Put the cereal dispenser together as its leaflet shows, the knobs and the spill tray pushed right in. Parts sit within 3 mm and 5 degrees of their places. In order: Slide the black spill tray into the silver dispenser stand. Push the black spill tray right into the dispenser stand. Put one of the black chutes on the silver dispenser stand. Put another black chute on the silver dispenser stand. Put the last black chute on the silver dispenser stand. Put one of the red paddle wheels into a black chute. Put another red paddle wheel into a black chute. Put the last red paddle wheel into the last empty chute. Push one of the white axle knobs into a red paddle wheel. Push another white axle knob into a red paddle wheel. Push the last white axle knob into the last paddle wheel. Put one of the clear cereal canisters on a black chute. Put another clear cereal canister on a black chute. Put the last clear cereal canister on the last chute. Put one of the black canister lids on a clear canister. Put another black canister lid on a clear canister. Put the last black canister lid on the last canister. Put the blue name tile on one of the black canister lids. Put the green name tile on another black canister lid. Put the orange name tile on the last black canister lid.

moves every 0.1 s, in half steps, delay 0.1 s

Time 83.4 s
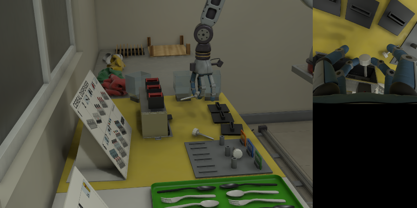C518 R542622651497600501532502405090t518454646i518560647m482521646r482478646e586475643

R474482632499526504500
R472482631499524504500
R469488620499522504500
R464494601497520503500
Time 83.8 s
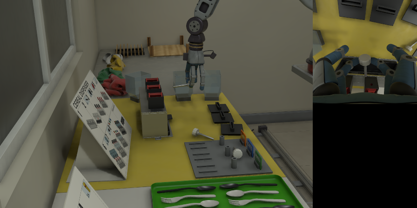C518 R537619678494600500515501401090t518454646i518560647m482521646r482478646e589477658

R462506563497514503500
R465514528
R479512505
hold
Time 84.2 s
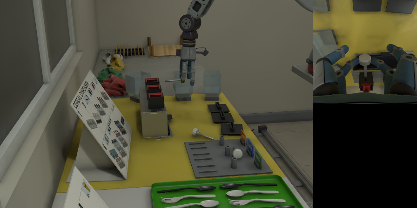C518 R530619692492600499505499400090t518454646i518560647m482521645r482478646e587483666

R500500500
hold
hold
R486500495501502501500
R473500494
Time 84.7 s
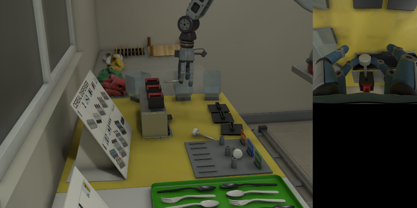C518 R529620693492600499505499400090t518454646i518560647m482521645r482478646e587484666

R467502494
R470500496501500501500
R470500496
R467500497
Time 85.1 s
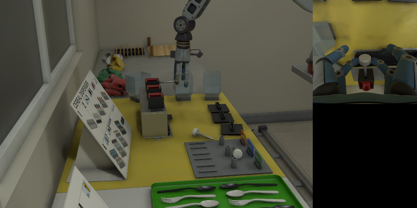C518 R524620692492600500504500400090t518454646i518560647m482521645r482478646e584486665

R460502498
R456502497
R453502497
R455502495
